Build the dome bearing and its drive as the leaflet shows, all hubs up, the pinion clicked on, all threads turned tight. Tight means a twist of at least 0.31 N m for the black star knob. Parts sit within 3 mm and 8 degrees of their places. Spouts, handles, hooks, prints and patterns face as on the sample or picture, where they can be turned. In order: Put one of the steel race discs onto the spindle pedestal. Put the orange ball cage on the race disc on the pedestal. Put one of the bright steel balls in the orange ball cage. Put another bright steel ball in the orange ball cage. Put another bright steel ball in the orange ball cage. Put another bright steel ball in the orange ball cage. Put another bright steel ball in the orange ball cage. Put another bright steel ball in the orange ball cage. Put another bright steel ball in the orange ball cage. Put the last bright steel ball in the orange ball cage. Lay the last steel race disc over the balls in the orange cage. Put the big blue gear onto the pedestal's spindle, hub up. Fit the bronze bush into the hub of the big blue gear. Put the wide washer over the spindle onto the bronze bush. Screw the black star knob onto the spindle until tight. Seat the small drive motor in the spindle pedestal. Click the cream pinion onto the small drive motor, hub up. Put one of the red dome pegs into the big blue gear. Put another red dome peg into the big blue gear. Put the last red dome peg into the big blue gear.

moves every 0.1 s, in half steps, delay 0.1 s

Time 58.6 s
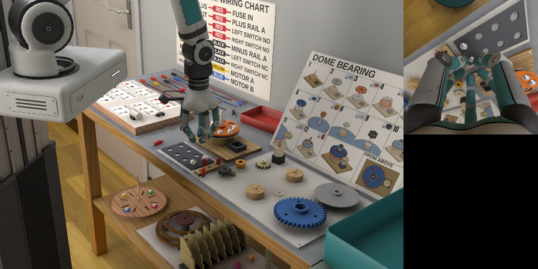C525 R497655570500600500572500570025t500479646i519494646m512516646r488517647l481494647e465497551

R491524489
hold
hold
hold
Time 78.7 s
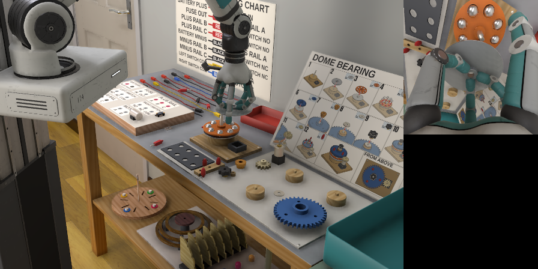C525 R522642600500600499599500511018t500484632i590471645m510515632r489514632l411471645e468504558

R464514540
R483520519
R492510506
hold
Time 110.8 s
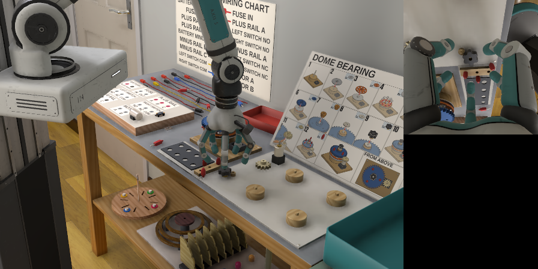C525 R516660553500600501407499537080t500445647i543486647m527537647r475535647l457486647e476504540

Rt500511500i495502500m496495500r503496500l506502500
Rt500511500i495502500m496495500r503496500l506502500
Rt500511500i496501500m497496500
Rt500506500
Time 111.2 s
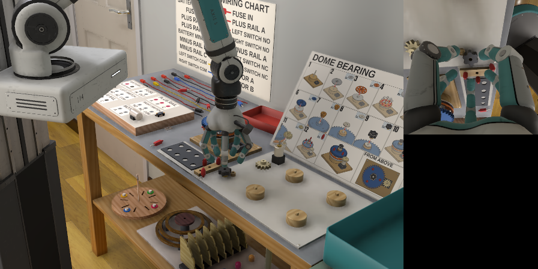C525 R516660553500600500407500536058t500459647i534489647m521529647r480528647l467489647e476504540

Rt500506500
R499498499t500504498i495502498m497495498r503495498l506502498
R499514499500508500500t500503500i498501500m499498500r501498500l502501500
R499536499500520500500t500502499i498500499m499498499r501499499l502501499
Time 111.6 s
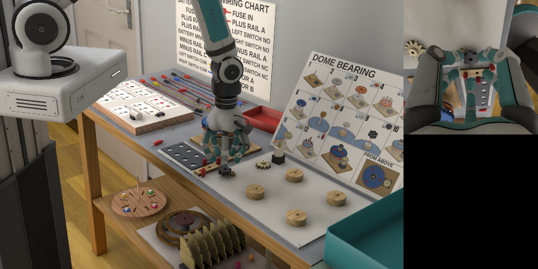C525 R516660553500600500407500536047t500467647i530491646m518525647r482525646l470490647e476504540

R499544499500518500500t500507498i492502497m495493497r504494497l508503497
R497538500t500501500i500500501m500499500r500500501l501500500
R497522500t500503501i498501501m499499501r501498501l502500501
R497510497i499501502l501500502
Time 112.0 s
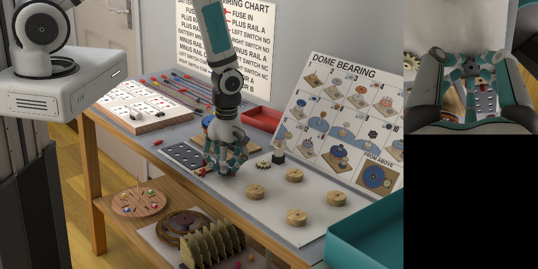C525 R517668553500600500411500546037t500472645i524492645m515520645r485521645l476492645e481510542

Rt500504501i496501501m501502501r502497501l503501501
Rt500505500i495501500r502497500l505502500
Rt500505500i494502500m501501500r503496500l506502500
Rt500502499i497501499m499499499r501498499l502501499
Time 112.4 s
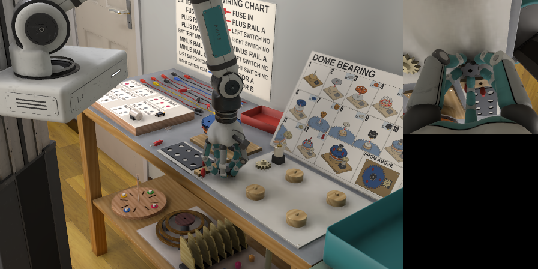C525 R516670553500600500411500546036t500475647i524492647m516523647r485520647l477492647e482511542

Rt500506497i489503494m494491496r506491495l510503495
Rt500512494i481505489m489485492r511485490l517505490
Rt500515492i477507486m488483490r514481487l521507487
Rt500514493i478507487m489485491r513482488
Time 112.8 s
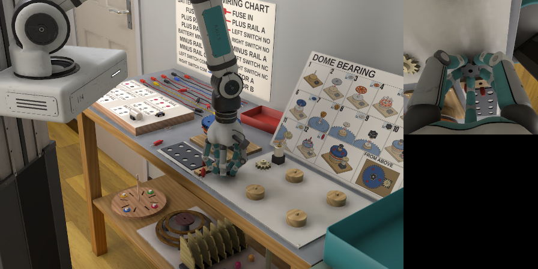C525 R516670553500600500411500546031t500477646i522493647m514519645r486519646l479493647e482512542

Rt500513493l519508489
R497488500
R497474500
R499458504500496500500
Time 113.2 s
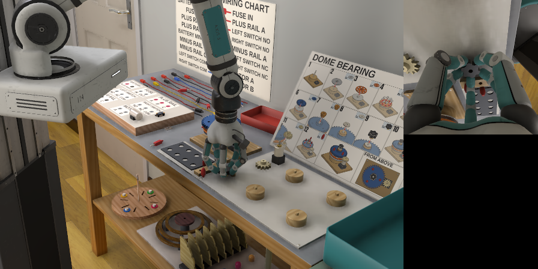C525 R516669553500600500411500546030t500478646i522493647m514519645r486519646l480493646e482511542

R498446511500488500500
R498442536500476500500
R496444564500464500500
R498450584500458500500
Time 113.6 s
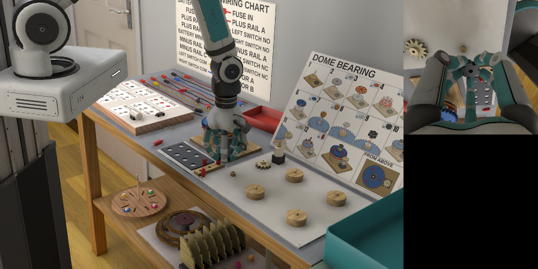C525 R516659557500600500407500537030t500478646i522493647m514519645r486519646l480493646e475503542

R497456591501458501500
R497458591501458501500
R497460591500458500500
R497460591500458500500i477506487m489484490l518509490
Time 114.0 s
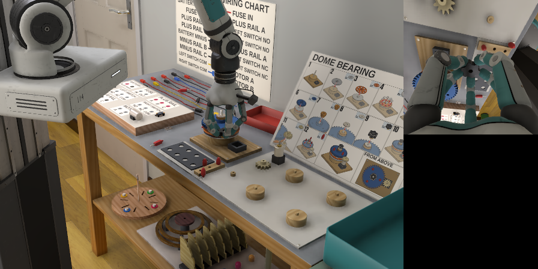C525 R516649576500600500400500505030t500478646i522493647m514519645r486519646l480493646e468500550

R497458591501458501500
R496462588503458500500
R496468585501460499500
R495486568500468500500
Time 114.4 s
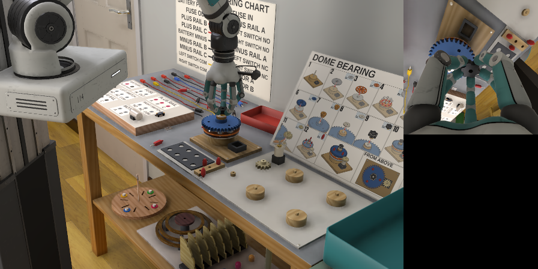C525 R516640597500600500404500473030t500478646i522493647m514519645r486519646l480493646e463499557

R497506543501476501500
R498514520501486501500
hold
hold
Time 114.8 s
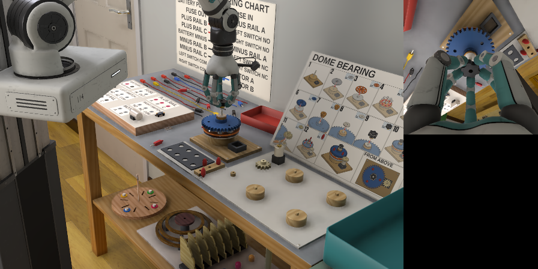C525 R516640608500600500411499455030t500478646i522493647m514519645r486519646l480493646e463503562

hold
hold
R497500497
R497504497
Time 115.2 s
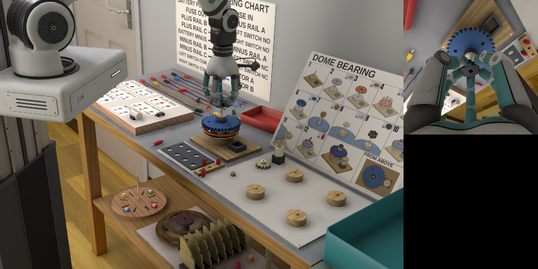C525 R516640608500600500411500455030t500478646i522493647m514519645r486519646l480493646e463503562

R497508497
R499508499
R499508499
R497508500
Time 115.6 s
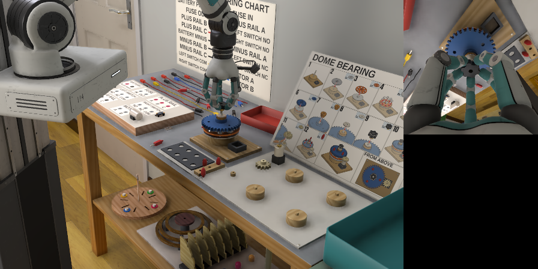C525 R516643607499600500411499455030t500478646i522493647m514519645r486519646l480493646e464504563

R497510500
R499510499
R499508499
R499504499
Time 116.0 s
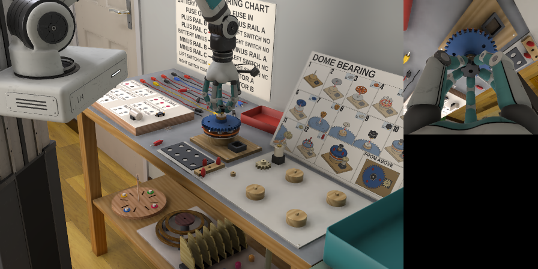C525 R516645608500600500411500455030t500478646i522493647m514519645r486519646l480493646e464505564

hold
Rt500512494i478508487m488485490r513482488
R499500499501500499500
hold
hold
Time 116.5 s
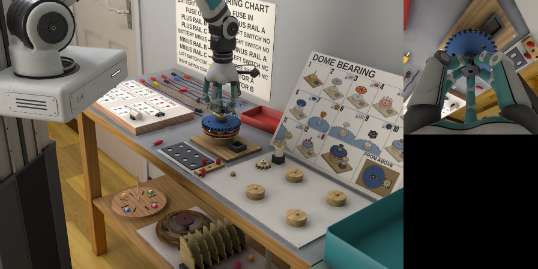C525 R516646608500600500411500455030t500478646i522493647m514519645r486519646l480493646e465506564

R499498499500544500500
R499498499500588500500
R499500499501604499500
R499500499501604499500
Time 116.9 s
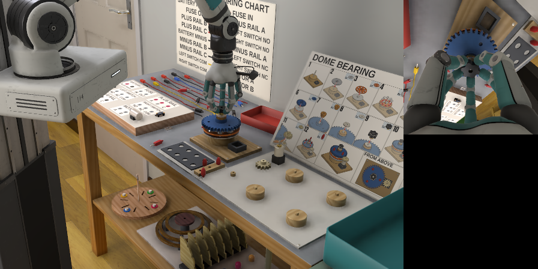C525 R516646608499600500401499486030t500478646i522493647m514519645r486519646l480493646e465506564

R499500499501604499500
R499500499500606500500
R499500499500606500500
R499500499500604500500
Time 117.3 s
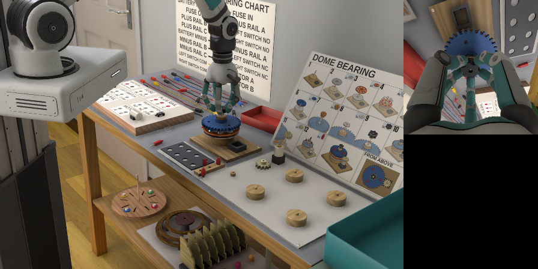C525 R516646608500600500421500561030t500478646i522493647m514519645r486519646l480493646e465506564

R499500499499604499500
R499500499499604499500
R499500499501604499500
R499500499501604499500
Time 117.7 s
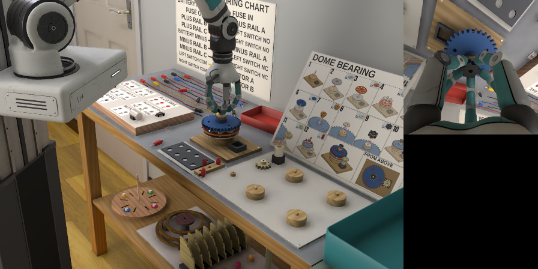C525 R515646608500600500488500599030t500478646i522493647m514519645r486519646l480493646e465506564

R499500499500604500500
R499500499500604500500
R499500499500606500500
R499500499500606500500
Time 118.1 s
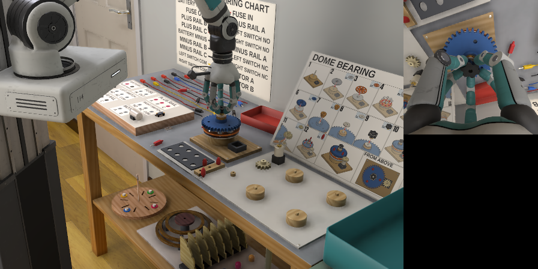C525 R516646608500600501563500578030t500478646i522493647m514519645r486519646l480493646e465506564

R499500499500604500500
R499500499500604500500
R499500499500604500500
R497500497500604500500
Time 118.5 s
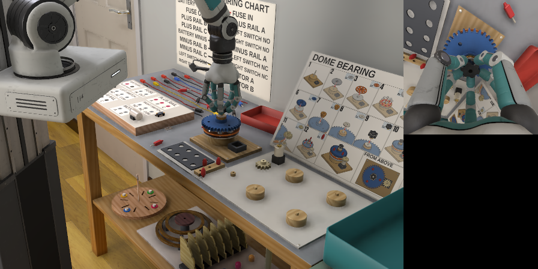C525 R516646608500600500600500510030t500478646i522493647m514519645r486519646l480493646e465506564

R497500497500604500500
R497500497499604501500
R497500497501604501500
R497500497501606501500
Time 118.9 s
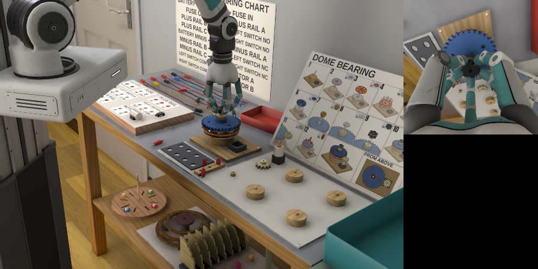C525 R516646608500600500577500436030t500478646i522493647m514519645r486519646l480493646e465506564

R497500497500606500500
R499500499500604500500
R499500499500604500500
R499500499500604500500
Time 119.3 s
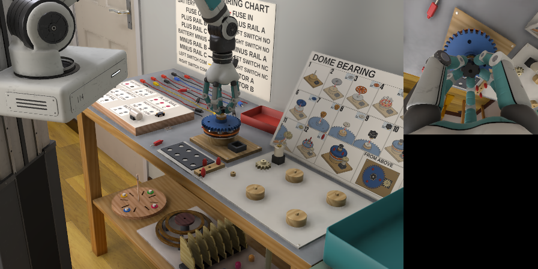C525 R516646608500600500508500400030t500478646i522493647m514519645r486519646l480493646e465506564

R499500499500604500500
R499500499503578500500
R499500499503534500500
R499500499500508500500m489485491r513483489l518509489
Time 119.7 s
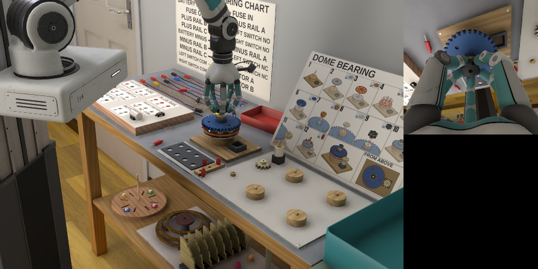C525 R516646608500600500440500420030t500478646i522493647m514519645r486519646l480493646e465506564

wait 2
Rt500511494i479508487m490486491r512484489l517508489
R499498499t500506498i489504495m495493497r506492496l509504496
R499496499t500499500i500500501m499500500r500499500l500500501
Ri501500500m500501500r499500500l499500500
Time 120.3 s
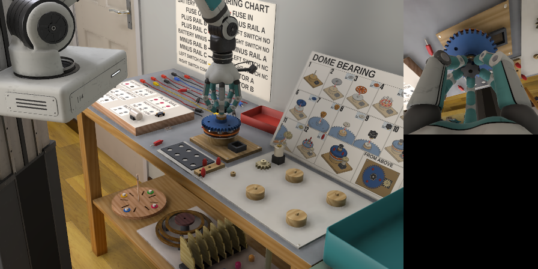C525 R516646608500600500437500422031t500478646i522493647m514519645r486519646l480493646e465506564

R499498499501492499500r500500499
R499498499500456500500t500500499i500500499m500500499r500500499l500500499
R499498499500416500500t500499499i501499499m501501499r500501499l499500499
R499498499500398500500t500495500i505498499m504504500r498504500l495499499
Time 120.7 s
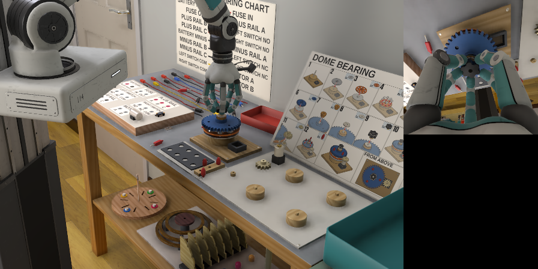C525 R516646608500600500449500414034t500476646i524493647m515521645r485520646l478492647e465506564

R497498497500396500500t500493501i506498500m505506501r497506500l491498499
R497498497500396500500l491499500
R497498497500396500500m502502501r498502500l495499500
R499498499500396500500m500500501l499500501
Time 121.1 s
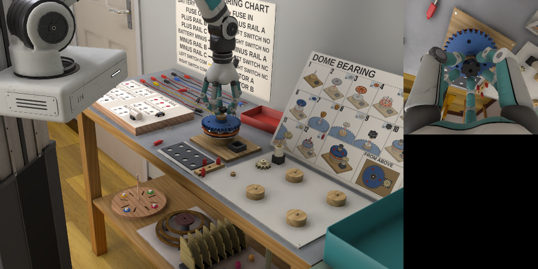C525 R516646607500600500525500403046t500470646i529491646m519526646r482525646l470490646e465506564

R497498500501394501500
R497500500501394501500m499499500
R499500499500396500500l501500500
R499498499500396500500
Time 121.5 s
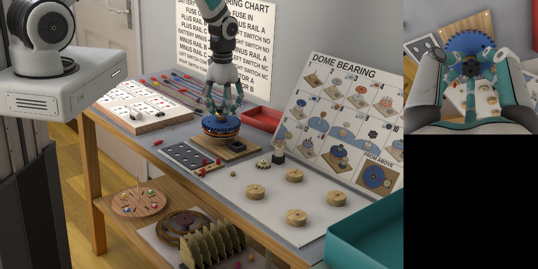C525 R516646608500600500587500450048t500469647i530490647m519526647r481526646l469490647e465506564

R499498499500396500500
R497498497500396500500
R497498497500396500500
R499498499501396499500
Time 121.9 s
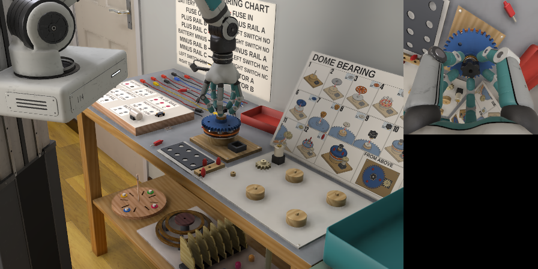C525 R516646608500600500596500527047t500469647i530490647m519526646r481526646l470490647e465506564

R499498499501396499500
R499498499500396500500
R497498500500396500500
R497498500500396500500
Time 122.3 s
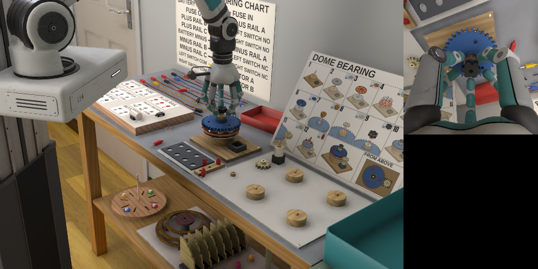C525 R516646608500600500548500588047t500469647i530490647m519526646r481526646l470490647e465506564

R497498497499396499500
R497498497499396499500
R499498499500396500500
R499498499500396500500
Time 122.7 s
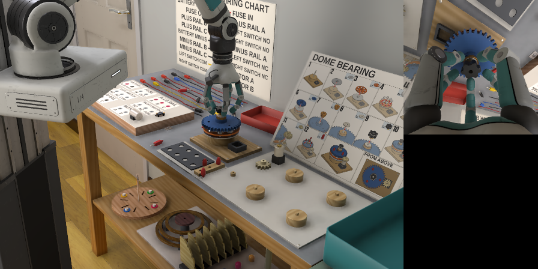C525 R516646608500600500471500596047t500469647i530490647m519526646r481526646l470490647e465506564

R499498499500396500500
R496498499500396500500
R497498497500396500500
R499498499500396500500t500501500i499500500l501501500
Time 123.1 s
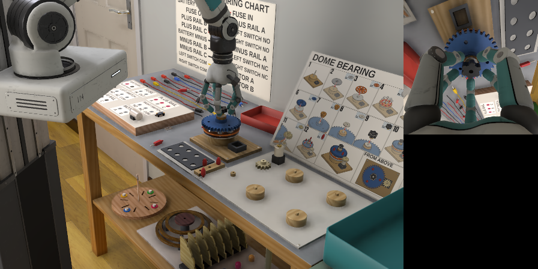C525 R516646608500600500412500547047t500469647i530490647m519526646r481526646l470490647e465506564

R499498499500396500500t500504500i496501500m498497500r502498501l505502500
R499500499500396500500t500505500i495502500m497496500r502497501l505502500
R497498497500422500500t500505500i495502500r503496500l506502500
R497498497501466499500t500505500i495502500m497496500r503495500l506502500
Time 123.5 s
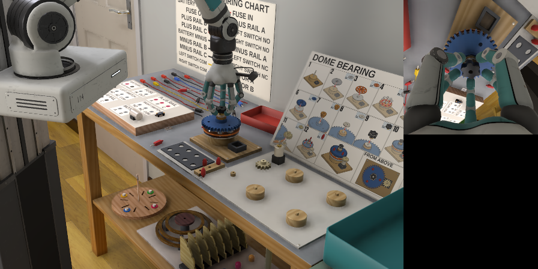C525 R516646608500600500405500469042t500472647i527491647m517524646r482525647l473491647e465506564

Rt500505500i495502500m497496500r503495500l506502500
R499498499500500500500t500505500i495502500m497496500r503496500l501500499
Rt500500499i495502500m497496500r501499500
Rt500502499i498500499m499499499r502497498l504501498
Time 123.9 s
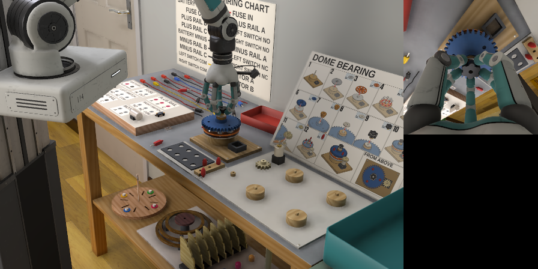C525 R516646608500600500411500455033t500477647i522493647m514520647r485521648l476492648e465506564

Rt500508496i491502495m495493496r507490495l513504495
R497498500500528500500t500513495i486504492m492489493r510486492l518506492
R497498500500570500500t500512494i486505492m491488492r511486491l518506491
R497498497500596500500i485505492r509485491
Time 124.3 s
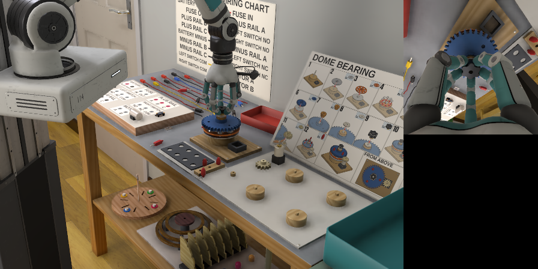C525 R516647608500600500405500470030t500478647i520493646m515518646r486520647l477493647e465506564

R497498497501604499500t500512494i485505491m489489492r509484491l519505491
R497496497501604499500t500514493i482506489m487487490r511481489l522506489
R499496499500604500500t500515492i481507488m486485489r511480487l523506487
R497496500500606500500
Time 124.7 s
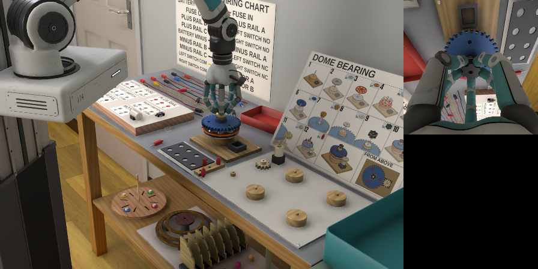C525 R516647607500600500411500546029t500478646i519494646m514517646r487520647l477493647e465506564

R497496500500606500500m486486490r511479488
R499496499500604500500i481507489r511480488
R499496499500604500500
R499496499500604500500
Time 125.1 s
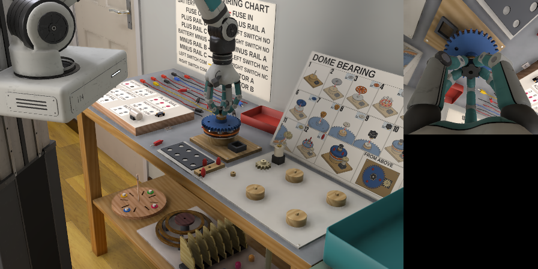C525 R516647607500600500471500596029t500478646i519494646m514517646r486520647l478493647e465506564

R499496499500604500500
R499496499500604500500
R499496499503604500500m485487490r511479488
R499496499501606499500
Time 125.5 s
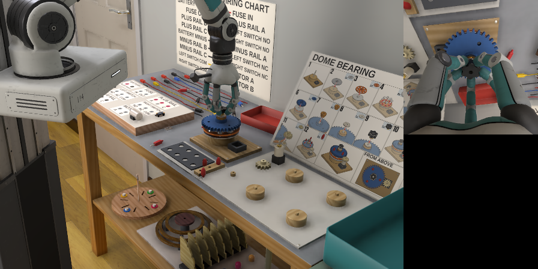C525 R515647608500600500548500588029t500478646i519494646m514517646r486520647l478493647e465506565

R499496499500606500500
R499498499501604501500
R500498497501604501500
R500496497500604500500
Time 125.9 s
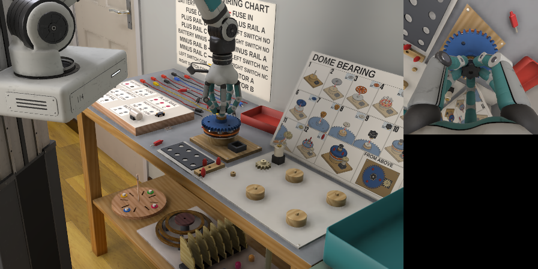C525 R515647608500600500596500527029t500478646i519494646m513518646r486520647l478493647e465506564

R499496499500604500500
R499498499500604500500
R500498497501606499500
R498496496501606499500
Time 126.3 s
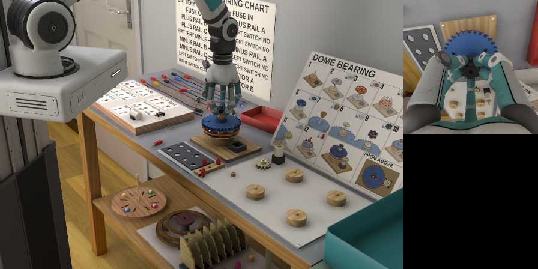C525 R516647608500600500587500450029t500478646i519494646m513518646r486520647l477492647e465506565

R498498496500604500500
R497498497500604500500
R497498497500604500500
R497498497500604500500
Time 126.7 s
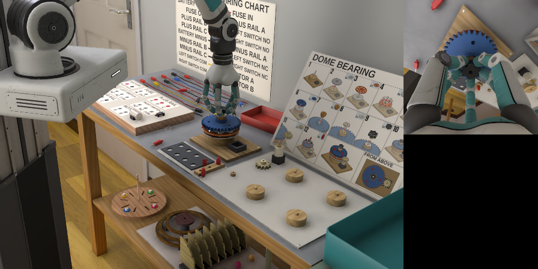C525 R516647608500600500525500403029t500478646i519494646m513518646r486520647l477492647e465506564

R497498497500604500500
R497498497500604500500i481505489m485487489r511479487
R497498497499592499500
R497496497499552499500
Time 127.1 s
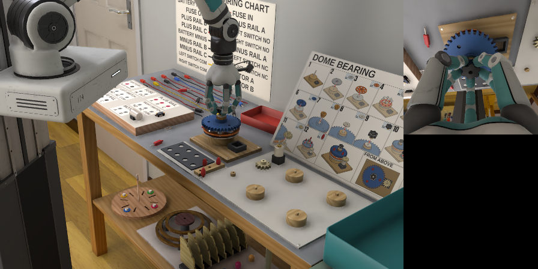C525 R516647608499600500450500414029t500478646i519494646m513518646r485519647l477492647e465506564

hold
R496498499501502499500
hold
hold
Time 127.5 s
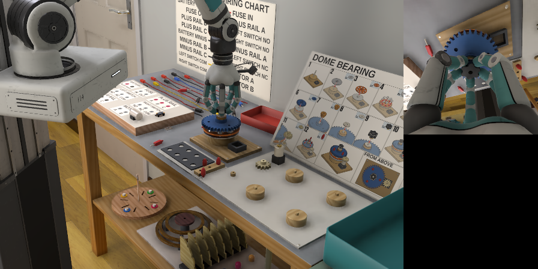C525 R516647608500600501438500422029t500478646i519494646m513518646r485519647l477492647e465506564

R496496499t500510495i488503493m490492494r507486492l516506492
R496494499t500502499i497501499m498498499r502496499l504501499
Rt500499500i501500500m500501500r500501500l499500500
R496494499500492500500
R499496499500456500500t500500499i500500499m500501499r499500499
R499496499500416500500t500500499i500500499r499500499l500500499
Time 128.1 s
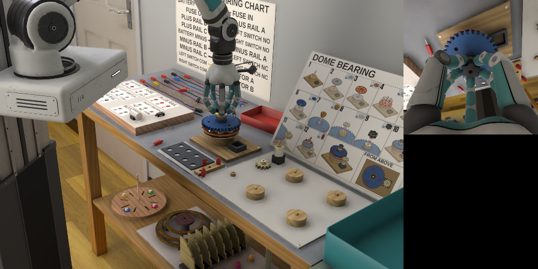C525 R516647608500600500439500420033t500476647i521494647m514519646r485521647l475491648e465506564

R496496499499398499500t500497499i503499499m502503499r498503499l497499499
R496496499499396499500t500493500i509496500m504506501r496506500l493499499
R499498499500396500500t500492500i510495500r497505500
R499498499501396501500t500495500i508495500r499502500l497500500
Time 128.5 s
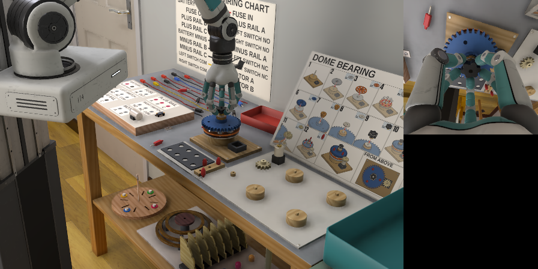C525 R515646608500600500505500400040t500472646i525493646m516522645r482523646l473491647e465506564

R499498499500396500500t500499500i503499500
R499498499500396500500i499500500m501501500
R499498499500396500500
R499498499500396500500
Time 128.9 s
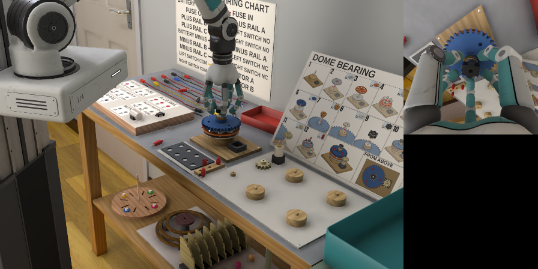C525 R516646608500600500575500434047t500468646i532489646m518525646r481525646l469490647e465506564

R499498499500394500500
R497498497500394500500
R497498497500396500500
R497498500500396500500
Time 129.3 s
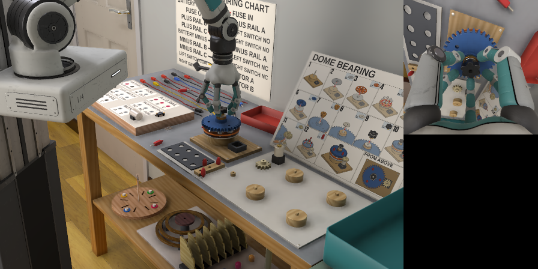C525 R516647607500600500600500508048t500468646i530490646m518526646r481525646l470490647e465506564

R497498500500396500500
R499498499500396500500
R499498499500396500500
R499498499500396500500
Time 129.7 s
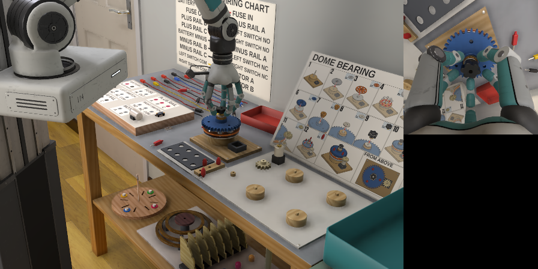C525 R516647608500600500564500577048t500468646i530490646m518526646r481525646l470490647e465506564

R497498497500396500500
R497498497500396500500
R499498499500396500500
R497498500500396500500
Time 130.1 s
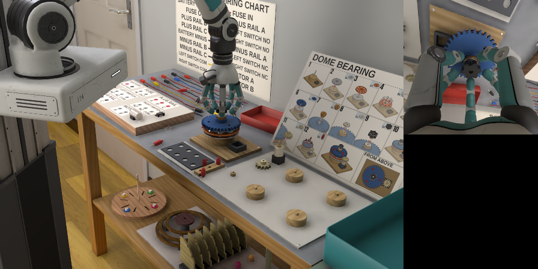C525 R516647607500600500490500600048t500468646i530490646m518526646r481525646l470490647e465506564

R496498499500396500500
R497498497501396499500
R499498499501396499500
R499498499500396500500
